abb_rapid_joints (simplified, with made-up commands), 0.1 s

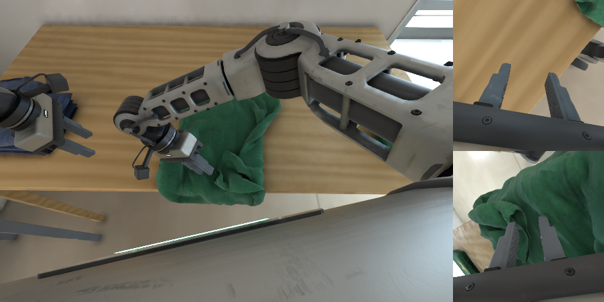R joints 74 -10 -111 71 -84 102 115, 304 5 38, -31 -51 -80, 41 69 -60, 27. L joints 67 70 -81 113 87 -70 -37, 396 262 112, 6 -25 -97, -98 -21 0, 46. Torso joints 448. Base. Head -12 62. Camera 103 -13 502, 46 -10 -88, -21 -98 0
T_ROB_R: MoveAbsJ [73.9,-9.7,-110.5,70.8,-84.2,101.7,114.8], v10, fine, tool0;
T_ROB_R: g_MoveTo 26.9;
T_ROB_L: MoveAbsJ [67.3,69.8,-80.6,112.9,86.9,-69.8,-36.5], v10, fine, tool0;
T_ROB_L: g_MoveTo 45.7;
Set_torso [447.8];
Set_base [0.0,0.0,0.0];
Set_head [-11.9,61.9];

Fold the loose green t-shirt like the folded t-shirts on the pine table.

T_ROB_R: MoveAbsJ [77.7,-5.6,-107.6,78.2,-84.9,99.2,117.1], v300, fine, tool0;
T_ROB_R: g_MoveTo 30.9;
